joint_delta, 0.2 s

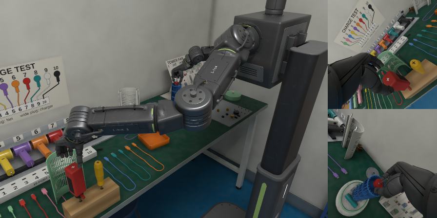R joints 53 30 -75 97 28 -67 58, 548 -54 1024, 1 1 -100, 98 22 1, 12, tips 14 22 105, 12 56 106, 5 38 58, -9 34 52, -18 33 47. L joints 134 119 -130 68 98 -56 -57, 281 707 1053, -1 9 -100, -100 4 1, 61, tips 13 -3 104, 18 -76 105, 4 -76 106, -10 -76 102, -23 -75 92. Torso joints 918. Base. Camera -360 953 1582, 62 -62 -48, -70 -72 2

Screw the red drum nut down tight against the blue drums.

R500500500500500499500505t499497500i501504500m500500500r500500500l500500500 Lt501500500i501500500m500499500r500500500l500498499 B500500500
